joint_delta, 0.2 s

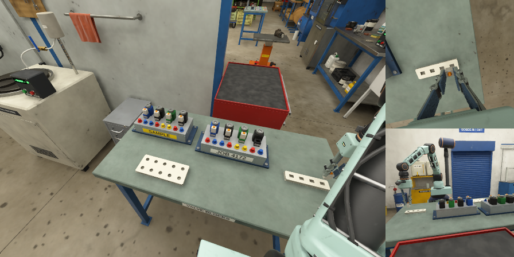R joints 15 32 -23 98 15 52 -43, 460 -269 98, 0 -1 -100, 0 -100 1, 23. Torso joints 399. Base. Head 17 44. Camera -1 158 640, 69 21 -69, 29 -96 0

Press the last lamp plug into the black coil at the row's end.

R443470479498492536543490 B500500500
